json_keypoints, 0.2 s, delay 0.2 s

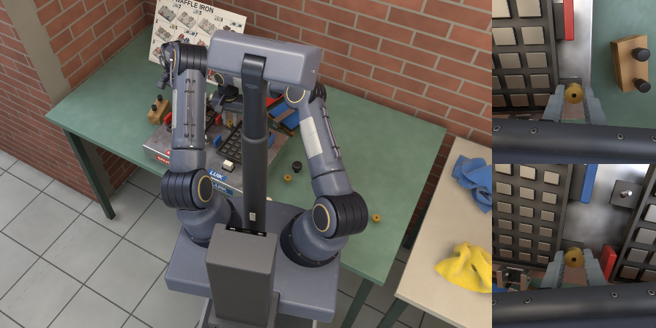R 496 196 940, 0 0 -100, 3 100 0, 26. L 560 397 941, 0 1 -100, 42 91 1, 25. Base. Camera -560 -105 2096, 60 14 -79, 21 -98 -1
{"right": {"points": [495.4, 195.8, 1059.6, 494.9, 172.9, 939.6, 496.3, 218.6, 939.6]}, "left": {"points": [560.2, 396.7, 1061.2, 569.8, 417.9, 941.3, 551.0, 376.7, 941.1]}, "base": [0.0, 0.0, 0.000]}

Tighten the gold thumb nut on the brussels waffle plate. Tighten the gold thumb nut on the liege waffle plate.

{"right": {"points": [495.0, 196.2, 1059.7, 490.6, 186.9, 939.7, 499.5, 204.9, 939.7]}, "left": {"points": [559.8, 396.2, 1061.0, 567.6, 403.1, 941.1, 552.5, 390.0, 941.0]}, "base": [-0.1, 0.0, 0.000]}
